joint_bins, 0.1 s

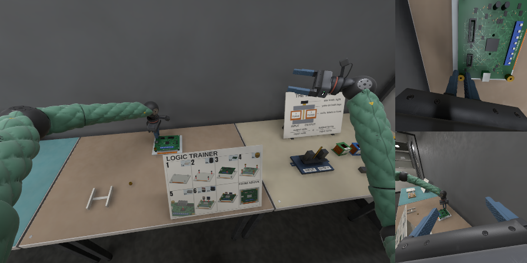R joints 26 42 1 105 -71 63 -57, 793 -370 477, 46 89 -7, 87 -43 23, 110. L joints 78 40 -103 77 -95 68 -55, 891 296 42, 0 0 -100, -100 8 0, 15. Torso joints 800. Base. Camera 149 2 766, 74 3 -68, 4 -100 0

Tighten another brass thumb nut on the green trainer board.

128 128 128 128 128 128 128 255 128 128 128 128 128 128 91 0 128 128 128 128
